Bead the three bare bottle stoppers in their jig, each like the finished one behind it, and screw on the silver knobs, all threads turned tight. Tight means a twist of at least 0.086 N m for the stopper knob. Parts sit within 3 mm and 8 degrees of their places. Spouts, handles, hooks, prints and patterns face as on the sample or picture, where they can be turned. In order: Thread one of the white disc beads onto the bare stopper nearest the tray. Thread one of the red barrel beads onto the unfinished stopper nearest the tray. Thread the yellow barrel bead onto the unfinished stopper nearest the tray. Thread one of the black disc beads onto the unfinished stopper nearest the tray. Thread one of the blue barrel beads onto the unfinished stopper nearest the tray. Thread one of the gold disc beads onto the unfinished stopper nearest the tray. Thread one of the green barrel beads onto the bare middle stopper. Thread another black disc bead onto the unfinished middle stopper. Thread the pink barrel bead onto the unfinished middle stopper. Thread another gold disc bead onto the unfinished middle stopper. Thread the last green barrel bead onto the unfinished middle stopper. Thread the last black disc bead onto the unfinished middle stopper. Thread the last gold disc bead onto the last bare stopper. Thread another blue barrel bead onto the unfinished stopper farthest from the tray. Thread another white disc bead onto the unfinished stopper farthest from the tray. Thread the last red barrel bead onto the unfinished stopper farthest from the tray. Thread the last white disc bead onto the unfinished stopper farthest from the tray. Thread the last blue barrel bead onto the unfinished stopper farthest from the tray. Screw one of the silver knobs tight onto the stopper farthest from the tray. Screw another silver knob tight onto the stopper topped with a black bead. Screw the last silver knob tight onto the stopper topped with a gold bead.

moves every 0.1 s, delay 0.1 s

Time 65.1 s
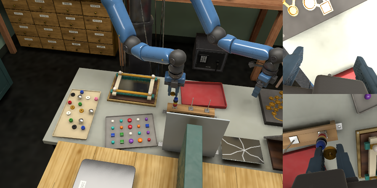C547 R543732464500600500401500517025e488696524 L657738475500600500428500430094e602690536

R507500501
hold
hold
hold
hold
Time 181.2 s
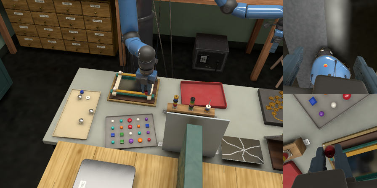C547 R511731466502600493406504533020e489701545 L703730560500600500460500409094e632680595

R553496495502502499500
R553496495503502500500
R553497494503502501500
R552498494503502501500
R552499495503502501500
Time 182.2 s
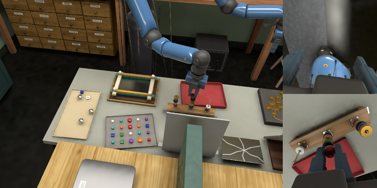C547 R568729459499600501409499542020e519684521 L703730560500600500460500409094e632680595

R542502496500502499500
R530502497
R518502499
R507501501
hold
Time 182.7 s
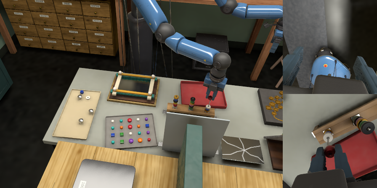C547 R588730456500600500410500544020e532672515 L703730560500600500460500409094e632680595

R499500501
R500500501
hold
hold
R500503502
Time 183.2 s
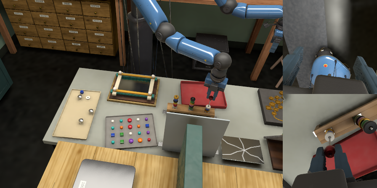C547 R588730456500600500410500544020e533671515 L703730560500600500460500409094e632680595

R500505503
R500506503
R500507502
R500511502
R500515502
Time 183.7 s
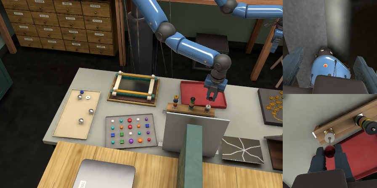C547 R588732456500600500410500544020e533671515 L703730560500600500460500409094e632680595

R500521502
R500523502
R500519502
R500511502499501500514
R500505502
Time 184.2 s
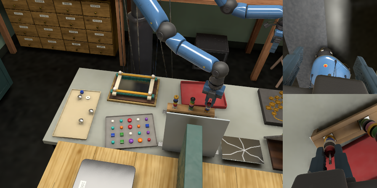C547 R588743456500600500410500544020e534670514 L703730560500600500460500409094e632680595

hold
hold
R499500502
hold
hold
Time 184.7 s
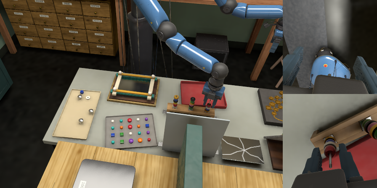C547 R588744456500600500411500545034e534670514 L703730560500600500460500409094e632680595

hold
R497497498
R492494492
R481489486
R469486483500501500500
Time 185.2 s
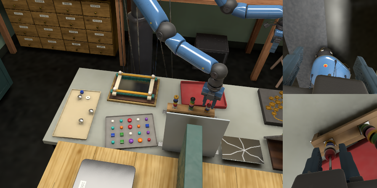C547 R586742453500600500411500545034e533669513 L703730560500600500460500409094e632680595

R458486487500502500500
R451487494500503500500
R447490501500503501500
R447492506500503501500
R448494509
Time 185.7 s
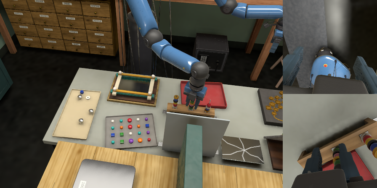C547 R561735448500600500413500549034e518681516 L703730560500600500460500409094e632680595

R448496511500502500500
R448498513500503500500
R449499515500503501500
R449500516500503501500
R449501517
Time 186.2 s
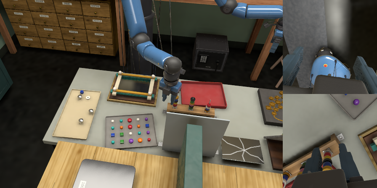C547 R532733454501600499415501553034e502693527 L703730560500600500460500409094e632680595

R449502518500502501500
R450503518499503500500
R450504518499503500500
R450505518499502501500
R451506519500502501500
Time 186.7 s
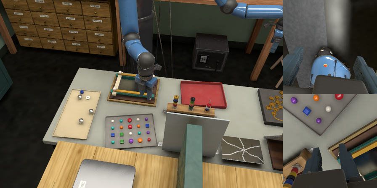C547 R504734463501600498418502557034e489700540 L703730560500600500460500409094e632680595

R451507519500503501500
R451508519501503501500
R451508519502503501500
R451509519
R451511519500502501500
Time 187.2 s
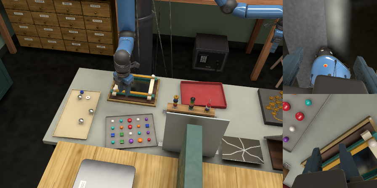C547 R477738473500600500421501561034e483702552 L703730560500600500460500409094e632680595

R451513519500503501500
R452514519500503500500
R452516518500503500500
R452518518500503501500
R453520517
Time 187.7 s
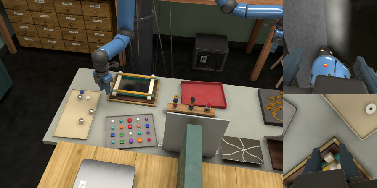C547 R450746483501600500424501565034e482703558 L703730560500600500460500409094e632680595

R454522515500502501500
R457523513500503501500
R463522511
R473517507500501501500
R484511504
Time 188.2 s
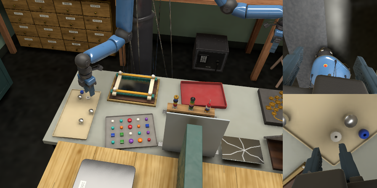C547 R428757490501600500426501567034e478702556 L703730560500600500460500409094e632680595

R493505503
hold
hold
hold
hold
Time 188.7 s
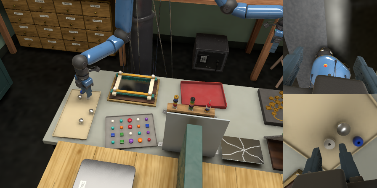C547 R425759490500600500426500568034e477702555 L703730560500600500460500409094e632680595

hold
R500505501
R501511501
R501515501
R501516501
R500514501
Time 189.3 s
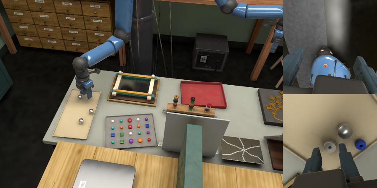C547 R425763490500600500426500568034e477702555 L703730560500600500460500409094e632680595

R500510501
R500505502
hold
hold
R501500502500500500483
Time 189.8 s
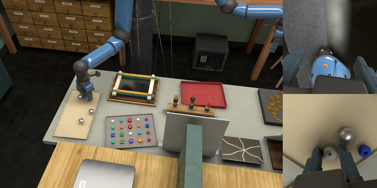C547 R425768490500600500426500568034e477702555 L703730560500600500460500409094e632680595

hold
hold
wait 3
R501499501500500500491
R501494501
R503487501
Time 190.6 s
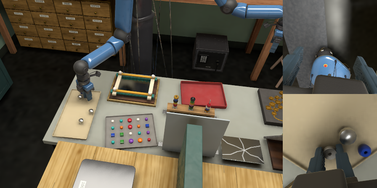C547 R425768490500600500426500568024e477702555 L703730560500600500460500409094e632680595

R513478499
R525471497499499500500
R536470495500497500500
R543473494500497500500
R546476492500497499500
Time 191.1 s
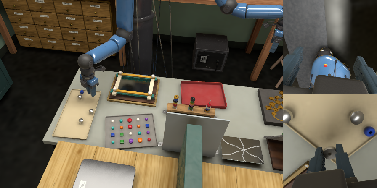C547 R434755488499600500425500566023e480703558 L703730560500600500460500409094e632680595

R548479492500497499500
R549481492500497499500
R550483492500497499500
R551484491500497499500
R552486491
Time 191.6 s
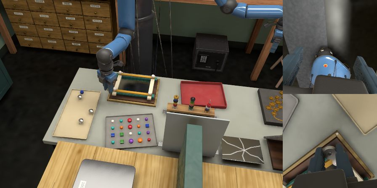C547 R460743483500600500421500562023e483703561 L703730560500600500460500409094e632680595

R552487491499498499500
R552488491498497499500
R553489491497497499500
R553490491496497499500
R553492491497497499500
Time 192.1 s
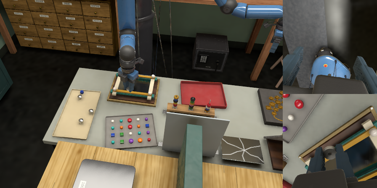C547 R488736477500600497419501558023e484703557 L703730560500600500460500409094e632680595

R553493490498497498500
R553493490498497498500
R554494490499497498500
R554495490500497499500
R553496490501497500500
